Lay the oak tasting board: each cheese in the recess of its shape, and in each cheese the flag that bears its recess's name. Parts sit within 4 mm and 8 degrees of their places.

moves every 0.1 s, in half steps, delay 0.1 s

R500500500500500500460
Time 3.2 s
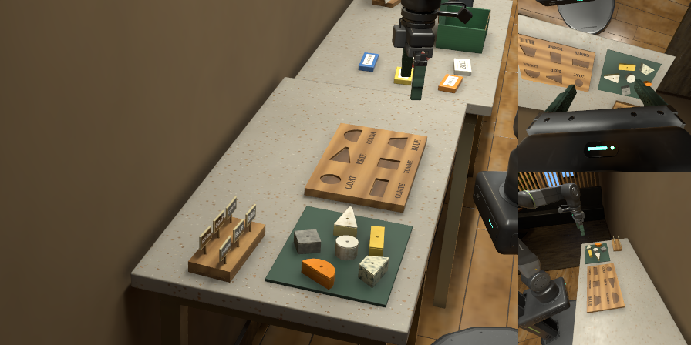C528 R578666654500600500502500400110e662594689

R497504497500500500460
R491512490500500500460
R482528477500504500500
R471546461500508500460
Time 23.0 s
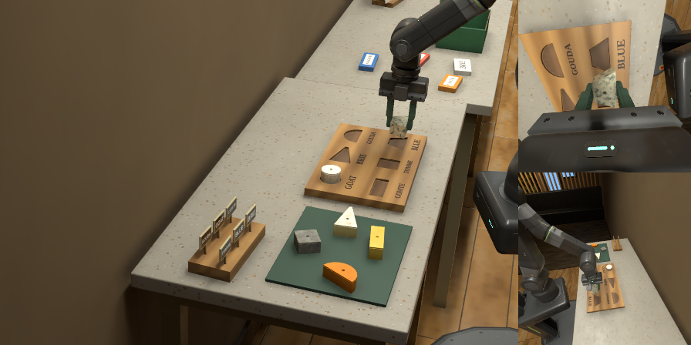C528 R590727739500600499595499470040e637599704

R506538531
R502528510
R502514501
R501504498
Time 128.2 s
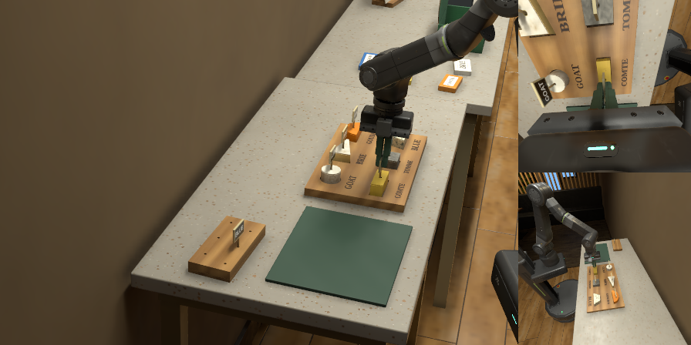C528 R573727685498600495596500471003e617606634

hold
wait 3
R501498498500500500521
hold
R503500497
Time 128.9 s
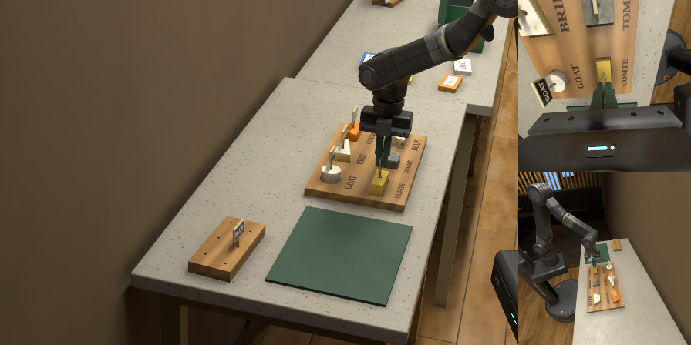C528 R573727685499600495596500471015e617607634

hold
R501498498
hold
hold
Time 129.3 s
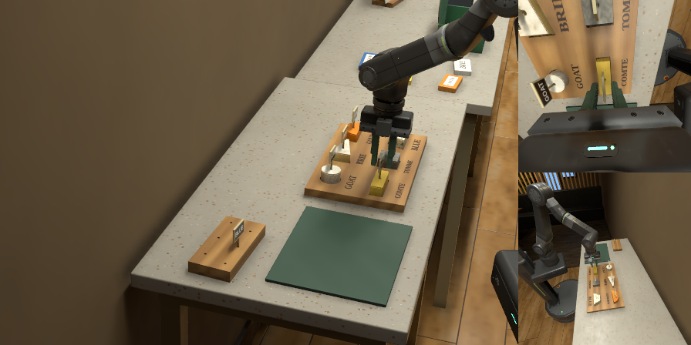C528 R573727685499600495596500471024e617607634

hold
R503486497
R502470496
R495448491
R482436481
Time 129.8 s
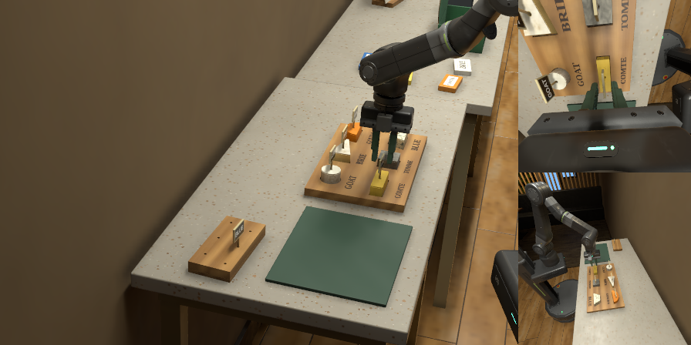C528 R572721684498600495596500470024e619605631

R456446460
R430468440
R418486428500502500500
R417494425
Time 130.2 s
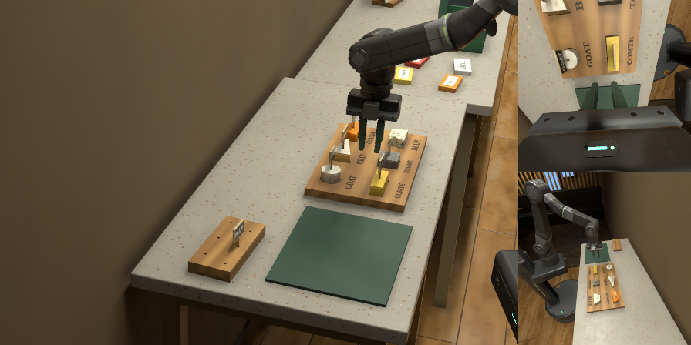C528 R559713673499600495595500470024e618604625

R419498426500502500500
R416500427500504500500
R416500427
R419500426499502502500
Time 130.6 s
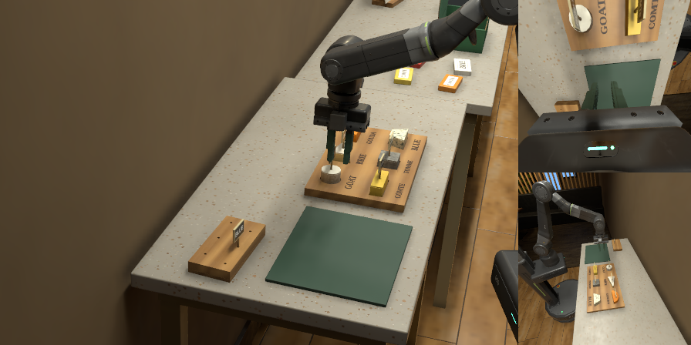C528 R541713658499600496595499468024e609606619

R419498426499502502500
R419498426500502500500
R418500428502504501500
R418500428
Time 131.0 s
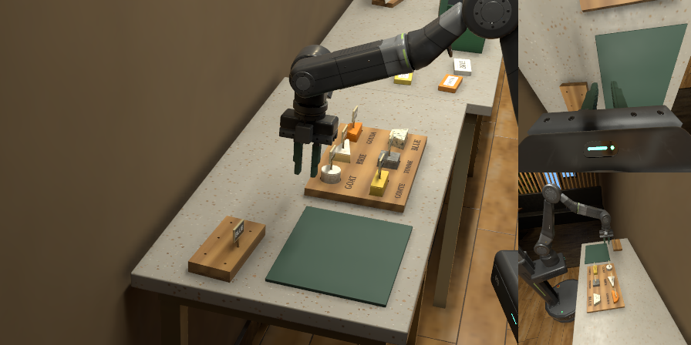C528 R523713643499600497594500466024e599611614

R419498426499502502500
R419498426499502502500
R418504428500502500500
R421512431500502500500
